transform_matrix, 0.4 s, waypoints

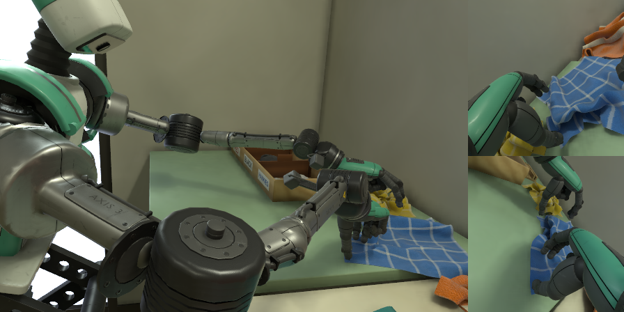R 656 -82 23, 18 15 -97, 75 62 24, 45, tips 15 16 125, 24 77 125, 6 77 125, -10 40 66, -22 39 59. L 779 32 49, 39 -19 -90, -81 39 -44, 75, tips 15 -2 125, 23 -92 125, 6 -92 125, -9 -40 66, -21 -39 59. Base. Camera 261 -689 377, 22 94 -26, 98 -21 4
right matrix: -0.637 0.749 0.180 0.656 0.771 0.619 0.151 -0.082 0.002 0.235 -0.972 0.023; gripper: 0.045; thumb: 0.015 0.016 0.125; index: 0.024 0.077 0.125; middle: 0.006 0.077 0.125; ring: -0.010 0.040 0.066; little: -0.022 0.039 0.059
left matrix: -0.437 -0.810 0.390 0.779 -0.899 0.392 -0.195 0.032 0.005 -0.436 -0.900 0.049; gripper: 0.075; thumb: 0.015 -0.002 0.125; index: 0.023 -0.092 0.125; middle: 0.006 -0.092 0.125; ring: -0.009 -0.040 0.066; little: -0.021 -0.039 0.059
base: 0.000 0.000 0.000

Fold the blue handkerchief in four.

right matrix: -0.637 0.749 0.180 0.656 0.771 0.619 0.153 -0.083 0.003 0.236 -0.972 0.020; gripper: 0.048; thumb: 0.016 0.014 0.124; index: 0.024 0.076 0.125; middle: 0.006 0.076 0.125; little: -0.021 0.039 0.059
left matrix: -0.438 -0.810 0.390 0.787 -0.899 0.392 -0.194 0.024 0.004 -0.436 -0.900 0.040; thumb: 0.015 -0.003 0.125; ring: -0.010 -0.040 0.065
